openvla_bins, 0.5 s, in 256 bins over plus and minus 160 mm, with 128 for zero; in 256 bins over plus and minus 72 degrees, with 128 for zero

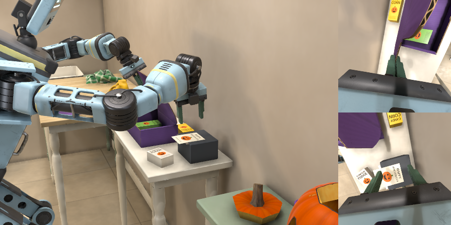R 79 18 1391, 7 85 52, 94 -24 26, 69. L -113 -114 1717, 50 84 23, -83 54 -17, 2. Base. Camera 584, -2 -95 -30

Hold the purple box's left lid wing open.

122 121 157 128 128 129 169 97 151 123 141 139 94 1 128 128 128
